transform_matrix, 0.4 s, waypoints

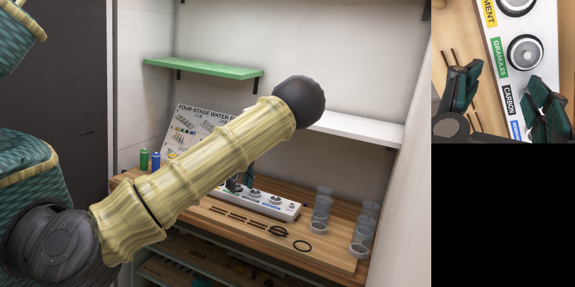R 810 -266 917, 1 0 -100, 84 -55 1, 67. Base. Camera -314 -626 1479, 87 36 -33, 41 -91 9
matrix: 0.548 0.836 0.012 0.810 0.837 -0.548 -0.002 -0.266 0.005 0.012 -1.000 0.917; gripper: 0.067
base: 0.000 0.000 0.000

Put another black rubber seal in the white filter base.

matrix: 0.853 0.521 0.005 0.715 0.521 -0.853 -0.002 -0.373 0.003 0.004 -1.000 0.913
base: 0.000 0.000 0.001
